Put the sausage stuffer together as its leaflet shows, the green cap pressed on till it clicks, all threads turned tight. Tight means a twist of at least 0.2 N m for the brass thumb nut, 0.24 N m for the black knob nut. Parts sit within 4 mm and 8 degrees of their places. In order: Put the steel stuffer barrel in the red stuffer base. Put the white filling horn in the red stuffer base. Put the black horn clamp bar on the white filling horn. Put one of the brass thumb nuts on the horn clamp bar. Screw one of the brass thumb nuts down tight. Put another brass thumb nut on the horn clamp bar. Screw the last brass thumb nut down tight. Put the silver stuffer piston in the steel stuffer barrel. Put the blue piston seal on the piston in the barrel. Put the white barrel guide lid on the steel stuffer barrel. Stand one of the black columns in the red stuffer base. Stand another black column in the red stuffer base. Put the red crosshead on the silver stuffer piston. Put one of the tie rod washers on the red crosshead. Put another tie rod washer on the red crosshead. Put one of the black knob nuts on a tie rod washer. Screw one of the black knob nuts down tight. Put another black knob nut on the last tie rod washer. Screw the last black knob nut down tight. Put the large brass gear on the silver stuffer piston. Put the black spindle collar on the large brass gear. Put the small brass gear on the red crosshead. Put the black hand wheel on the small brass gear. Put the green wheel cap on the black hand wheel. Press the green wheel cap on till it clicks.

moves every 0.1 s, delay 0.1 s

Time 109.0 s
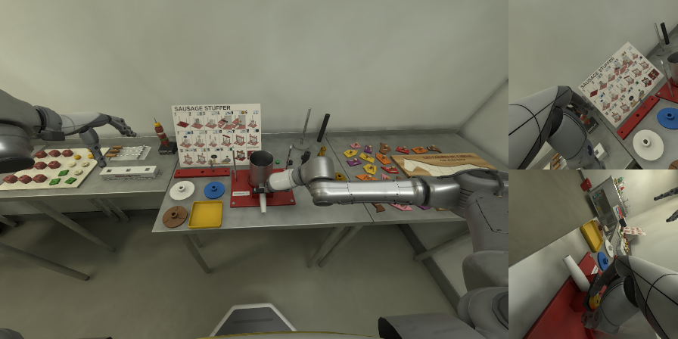C546 R522641359495589545400499492016t515528634i517574635m507547580r489544571e627577307 L399580352504598517480518404103t509510633i525388635m506387635r489387631e349527243 E497546

hold
R507500519i496488497e498498503
Re498498503
R507500519502504499500
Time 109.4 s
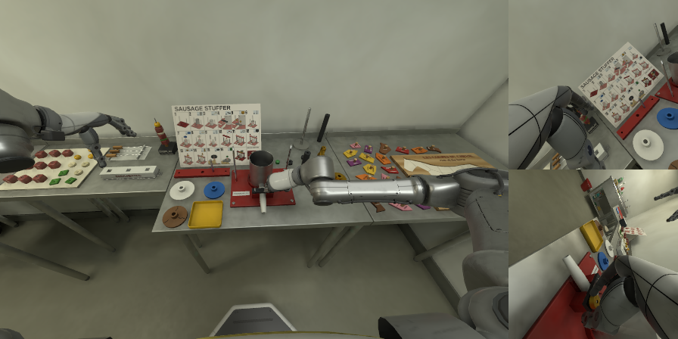C546 R522641360495589545400499491017t515528634i516575635m507547580r489544571e627576308 L399580352504598517480518404103t509510633i525388635m506387635r489387631e349527243 E497546

Ri499481497
Ri500478496
Rt499497500i499481496
R500498496t499496500
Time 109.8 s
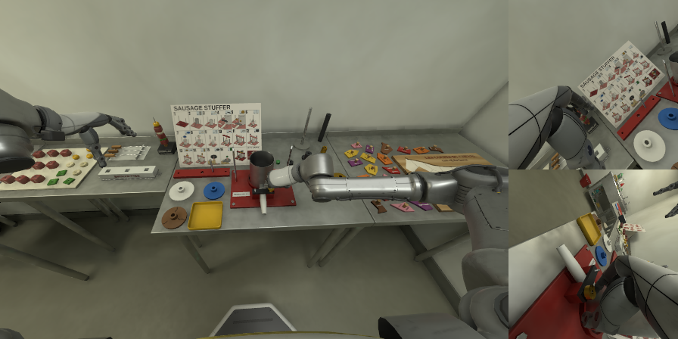C546 R522641362497589546400499494019t515528634i515580636m507547580r489544571e627576306 L400581351504599517480517404103t509510633i525388635m506387635r489387631e349526240 E497546

R494499497i500481496
R491499498
R491499498i500485496
R494499497
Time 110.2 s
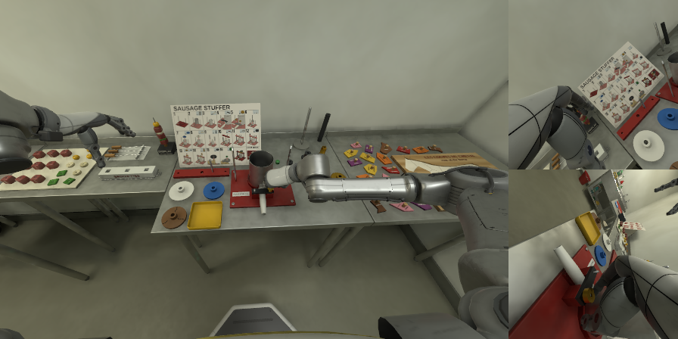C546 R519641363498589546400500496018t514524634i516571635m507547580r489544571e623578308 L399580351504598517480517404103t509510633i525388635m506387635r489387631e349526240 E497546

R496498496i498494497
Ri498497498
Ri497500499
Ri497502500
